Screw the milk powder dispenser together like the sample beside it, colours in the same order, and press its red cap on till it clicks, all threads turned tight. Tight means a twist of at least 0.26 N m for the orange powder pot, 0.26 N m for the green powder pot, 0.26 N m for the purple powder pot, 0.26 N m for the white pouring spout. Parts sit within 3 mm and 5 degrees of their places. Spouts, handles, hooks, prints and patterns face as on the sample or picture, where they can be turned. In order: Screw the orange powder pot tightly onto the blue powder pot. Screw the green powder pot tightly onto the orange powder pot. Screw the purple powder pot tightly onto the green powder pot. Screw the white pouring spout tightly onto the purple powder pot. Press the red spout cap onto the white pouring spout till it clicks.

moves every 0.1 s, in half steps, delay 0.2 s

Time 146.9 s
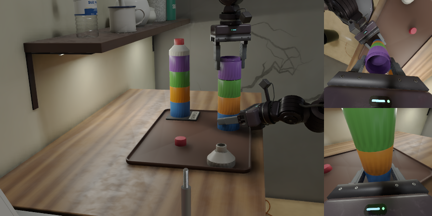C516 R548589527423528557559500580068e655538530 L552548525500600500401500488068e547440460

L503500500499602502500e501504506
L503500500499604502500e501504506
L504500498500604500500e500504503
L503500497500602500500e503500505
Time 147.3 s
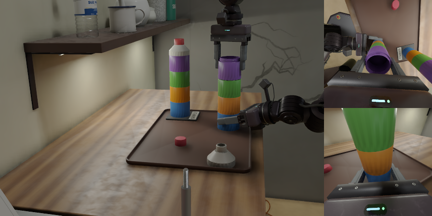C516 R548589527423528557559500580068e655538530 L552548525500600500421500561068e546440459

L501500498500602500500
L501500498499596502500
L503500500499560502500
L503500500500522500500
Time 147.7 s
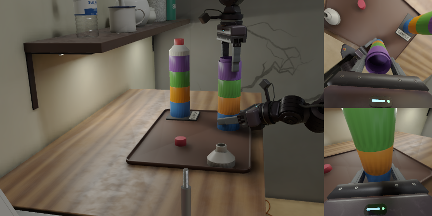C516 R548589527423528557559500580068e655538530 L552549524500600500487500599068e547439460

L501500498
hold
L501500498500498500510
hold
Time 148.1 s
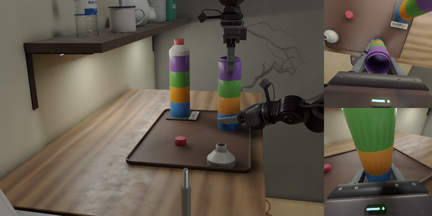C516 R548589527423528557559500580068e655538530 L552549524500600500514500599068e549437461

L503498500
hold
hold
hold
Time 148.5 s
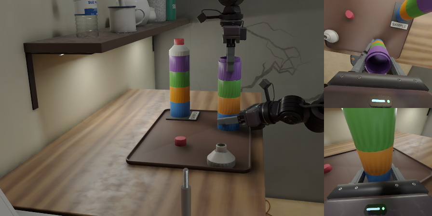C516 R548589527423528557559500581068e655538530 L552549524500600500514500599068e549437461

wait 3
L501498498
hold
hold
L501500498
hold
hold
L503498500500476500500
L503498500500448500500
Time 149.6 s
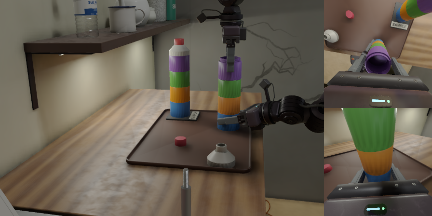C516 R548589527423528557559500580068e655538530 L552549524500600500513500599078e549437461

L503498500500426500500
L503500500500412500500
L501500498500406500500
L503500497500404500500
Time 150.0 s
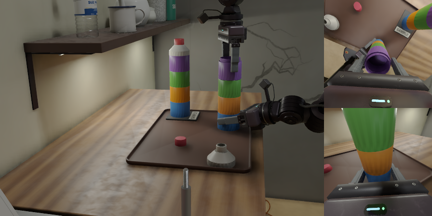C516 R548588527423528557559500580068e655538530 L552549524501600500479500598078e547440460

L501498498499404502500
L503498500500404500500
L503500500500404500500
L501502498500412500484
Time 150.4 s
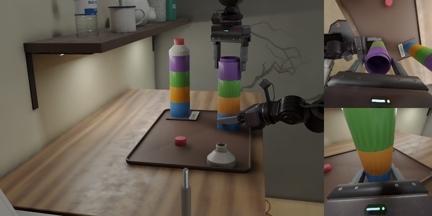C516 R548589527423528557559500580068e655538530 L552549524500600500420500559078e543446458

L503500500500446500500
L503496500500480500500
hold
hold
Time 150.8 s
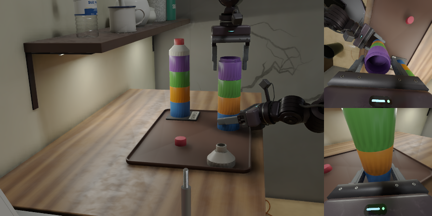C516 R548589527423528557559500580068e655538530 L552549525500600500400500504078e541451457

hold
L503498500500506500500
L503500500500530500492e506488505
L503500500500556500500
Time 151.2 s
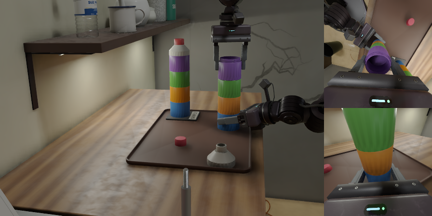C516 R548588527423528557559500580068e655538530 L552549524500600500400500502069e541451457

L504500498502582501500
L504500498502598501500
L501500498500604500500
L501500498500608500500
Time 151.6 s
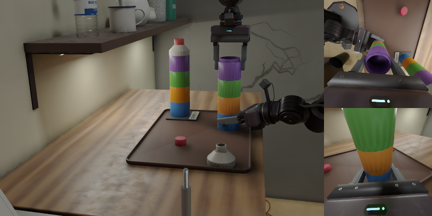C516 R548589527423528557559500580068e655538530 L552549525500600500409500541069e542447457

L503502500499608502500
L503502500499602502500e522474518
L501502498500580500500
L501502498500554500500
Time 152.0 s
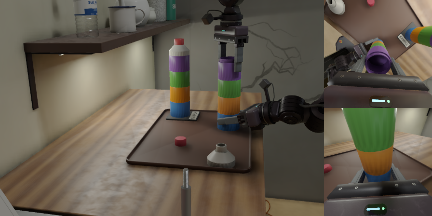C516 R548589527423528557560500580068e655538530 L552549524500600500466500594069e545442459

L501500498500528500500
L503500497500512500500
hold
hold
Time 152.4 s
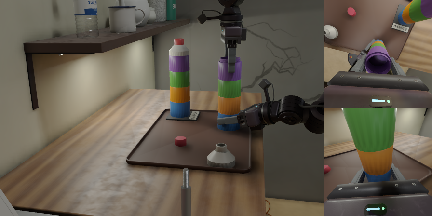C516 R549589527424528559562500579068e654538528 L552549525500600500505500600069e548438460

L503500500499506502521
L503498500
hold
hold
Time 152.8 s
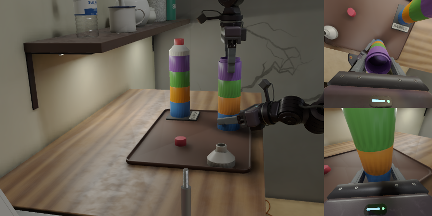C516 R549589527424528559562500579068e654538528 L552549524500600500506500600068e548438460

hold
hold
hold
hold
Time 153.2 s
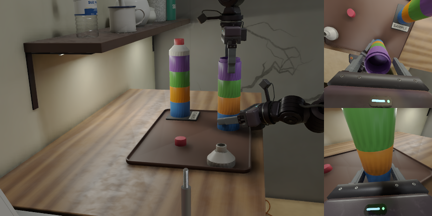C516 R548588527423528557559500581068e655538530 L552549524500600500508500600089e548438461

L501486498500494500500
L503470500500486500500
L503446497500472500500
L502426491500460500500
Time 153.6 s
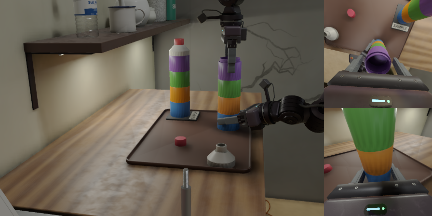C516 R548589527423528557559500581068e655538530 L552548524500600500507500600089e548437460

L497424472500452500500
L491438451500448500500
L484468425500446500500
L478500404500444500500
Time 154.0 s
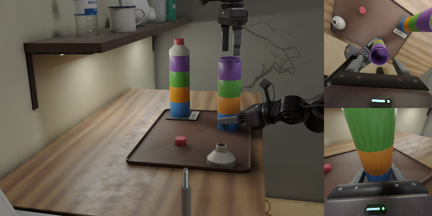C516 R548588527423528557559500580068e655538530 L551534522500600500479500598089e548432453

L477532396500444500500
L479554400500446500500e464548418
L481574407498446499500e463570425
L482584412498444499500e467582426
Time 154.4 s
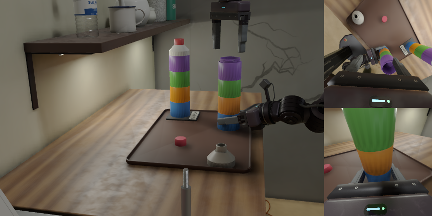C516 R548589527423528557559500581068e655538530 L547532506500600501445499584089e541433434

L480588414500444500500
L483588414500446500500e488580423
L484586412499446502500e498588418
L483586414499446502500e508580421
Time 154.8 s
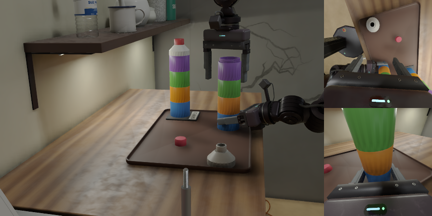C516 R548589527423528557559500580068e655538530 L541551483501600500413500549089e535449417

L484580425500452500500e514564436
L487572440500462500500
L492554460499474502500
L497536479500486503500e507524485
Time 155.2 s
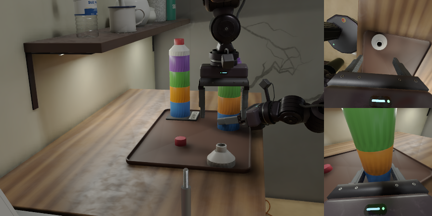C516 R548588527423528557559500581068e655538530 L537570465501600500401501511089e536466400

L501518493e504518493
L503506497500498500500e501510498
Le499502502
hold
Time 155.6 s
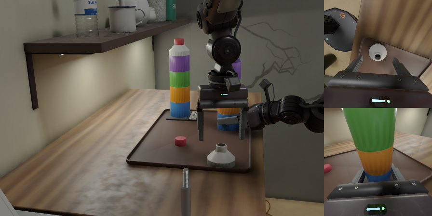C516 R548589527423528557559500580068e655538530 L536580459500600500400500498089e537471396

hold
hold
hold
L503510503
L503526503500502500495
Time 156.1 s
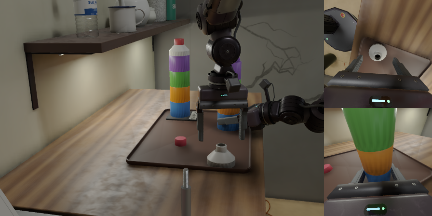C516 R548589527423528557559500580068e655538530 L536580458500600500400500497089e538471396

L504544501
L504554501500500500493
L503548500
L503536500
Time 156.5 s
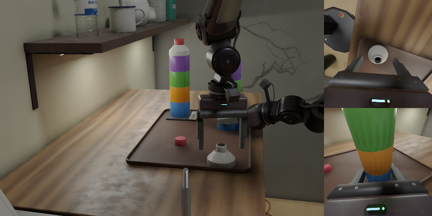C516 R548589527423528557559500580068e655538530 L536587459500600500400500498089e537473398

L503522500
L503510500502500501481
hold
hold
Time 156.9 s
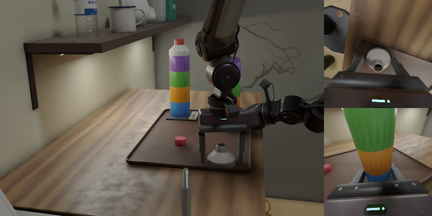C516 R548589527423528557559500580068e655538530 L536595459500600500400500498076e536477402

hold
L502486504500486500493
L504472508500468500500
L508454519500442500500
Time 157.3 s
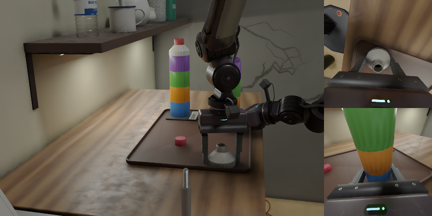C516 R548589527423528557559500580068e655538530 L536595459500600500400500497069e536477401

L512440533500418500504e495486512
L513428547498402499500
L514424555498392499500
L517422558500388500500
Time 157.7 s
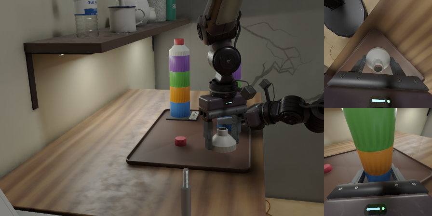C516 R548588527423528557559500580068e655538530 L537584464500600501414500449068e536475401

L519422559499388502500
L519422559498388499500e486480551
L517422558500388500500e488474552
L517424558500390500500e493450556
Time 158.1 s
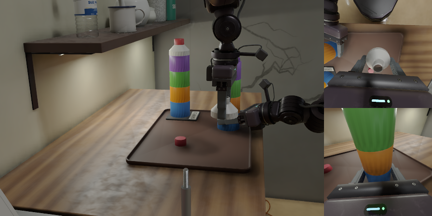C516 R548589527423528557559500580068e655538530 L540567477500600500480500402069e534473407

L517426558500390500500e496418561
L517424558500390500500e508398569
L517422558500390500500e518400564
L516424560500388500500e521422559
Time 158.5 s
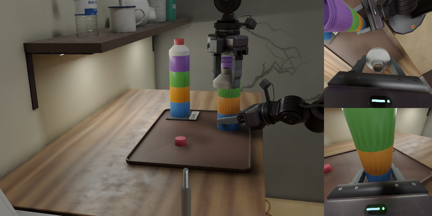C516 R548589527423528557559500580068e655538530 L543551490500600500559500419069e532461420

L517430561501386498500e522442555
L519446568501388498500e525454564
L520462576500390500500e523472573
L524482582500394500500e518500579
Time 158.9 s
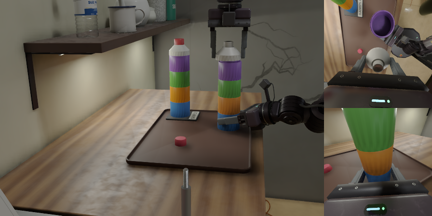C516 R548589527423528557559500580068e655538530 L547535503500600500600500491069e536443432

L524498582501402498500e515518577
L517508561500426500500
L511510537502454501500
L507508516502476501500
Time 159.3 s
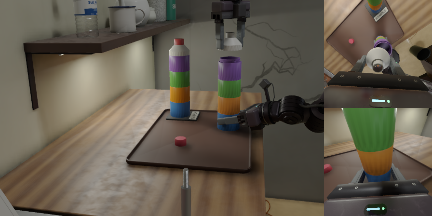C516 R548589527423528557559500580068e655538530 L551532521500600499579500562069e541441449

hold
hold
hold
hold
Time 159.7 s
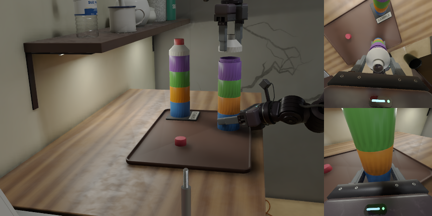C516 R548588527423528557559500580068e655538530 L552534524500600500568500573069e542444454

L503512500
L503522500
L500524500
L502520501
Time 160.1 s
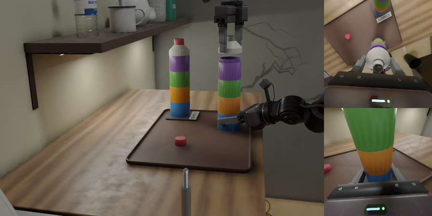C516 R548589527423528557559500580068e655538530 L552536524500600500568500573069e542444454

L503516500
L504512498502504501500
L504506498502526501500
L501500498500554500500e508488506
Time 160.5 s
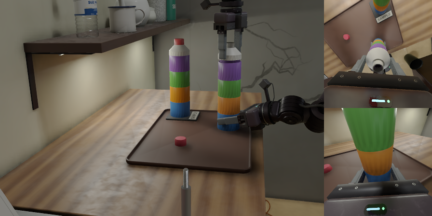C516 R548589527423528557559500580068e655538530 L552540524500600500568500573069e541447455

L501500498500578500500
L501500498499594502500
L503500500499602502500e514476511
L501500498499602502500
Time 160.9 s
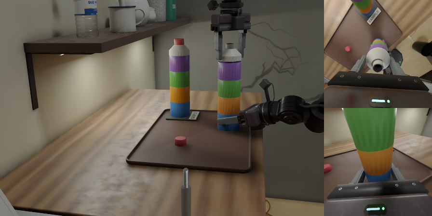C516 R548589527423528557559500580068e655538530 L552540524500600500594500535069e542445455

L501500498499602502500e517476511
L501500498499602502500
L501500498499602502500e520476514
L501500498500602500500
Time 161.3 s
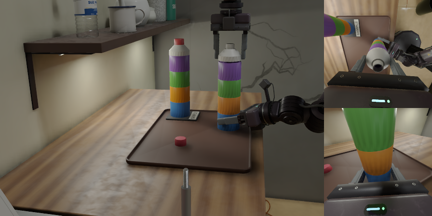C516 R548589527423528557559500580068e655538530 L552541524500600500591500460069e545440456

L503500500502604501500e509490508
L503500500500604503500
L503500500499602502500e502502507
L503500500500602500500e496510505
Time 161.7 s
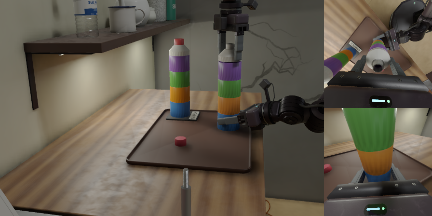C516 R548589527423527557559500580068e655538530 L552541524500600500536500407069e547435457

L501502498500602500500e501504506
L501502498500602500500e503502505
L503500500500602503500e503500505
L503500500500602503500e501504506
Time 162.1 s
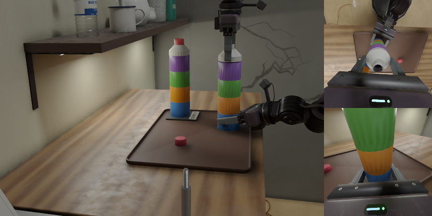C516 R548589527423528557559500580068e655538530 L551541525500600500461500408069e548435458

L503502500500602500500e501504506
L501502498500602500500e501504506
L503500500499604502500e499506504
L503502500499604502500
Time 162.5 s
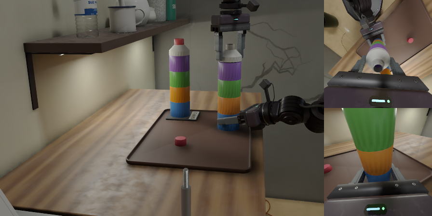C516 R548589527423528557559500580068e655538530 L552541525500600500408500461069e548435458

L501502498500602500500e502502504
L503500497502602501500e497506500
L503502497502602501500e497506503
L501502498499602502500e501506508
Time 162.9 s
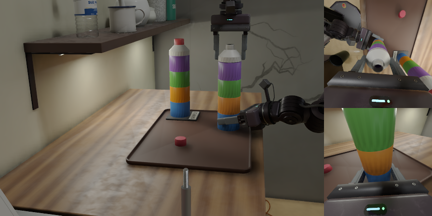C516 R548589527423528557559500581068e655538530 L552541525501600500407500537069e548435458

L501502498499602502500e502502507
L503502500500604503500e500504503
L501502498502604501500
L501502498500596500500
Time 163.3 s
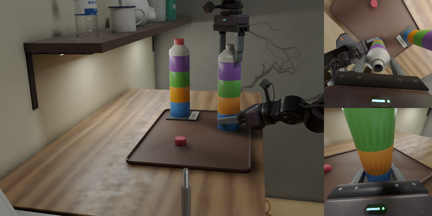C516 R548589527423528557559500580068e655538530 L552541525500600500460500592069e548435458

L501502498499558502500
L503500500500520503500
hold
L501500498500500500500
